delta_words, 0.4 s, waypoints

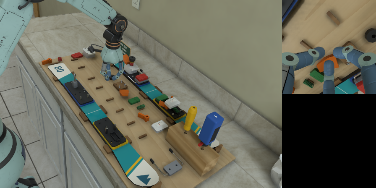R -48 653 926, -1 100 0, 63 1 77, 16, tips 0 -16 147, 14 8 147, -14 8 147. Base. Camera 750, 8 62 78, 99 -13 0

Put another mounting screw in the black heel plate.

R right 46 down 32 away 22 tipaway 0 close 1i500500500m500500500 B500500500
